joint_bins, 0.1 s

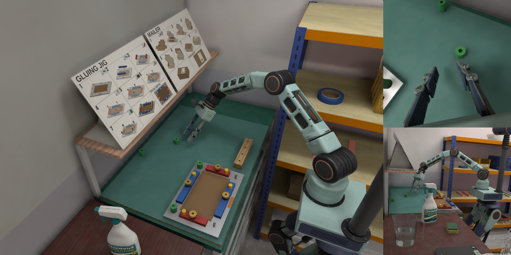R joints 37 54 14 70 32 52 85, 684 -180 85, 41 44 -80, 73 -69 -1, 44. Torso joints 367. Base. Camera 186 829 1010, 34 -71 -62, -91 -41 -3

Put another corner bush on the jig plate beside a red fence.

119 132 121 118 126 127 144 82 128 128 128 128
